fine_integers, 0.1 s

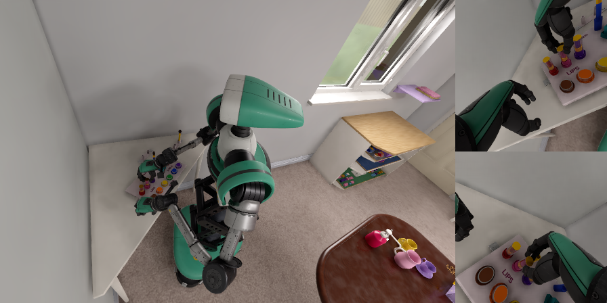R 393 -95 81, 3 1 -100, 98 -18 2, 16, tips 15 29 124, 24 60 125, 6 60 126, -10 41 59, -22 41 53. L 374 74 61, 0 -1 -100, -90 43 0, 38, tips 15 -21 125, 24 -73 126, 6 -73 126, -10 -40 66, -21 -39 60. Base. Camera 292 571 1019, -28 -66 -70, -96 16 23
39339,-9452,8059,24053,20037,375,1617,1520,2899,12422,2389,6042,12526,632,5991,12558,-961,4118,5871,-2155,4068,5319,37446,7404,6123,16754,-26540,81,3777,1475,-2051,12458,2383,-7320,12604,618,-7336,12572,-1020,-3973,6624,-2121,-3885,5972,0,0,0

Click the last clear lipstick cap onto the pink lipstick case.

39451,-9446,7729,24042,20038,391,129,1520,2999,12422,2389,5942,12526,632,5891,12558,-962,4085,5876,-2127,4073,5310,37456,7382,6144,16755,-26540,78,3785,1474,-2011,12458,2380,-7325,12602,615,-7342,12568,-1026,-3984,6616,-2129,-3921,5934,1,-12,-1
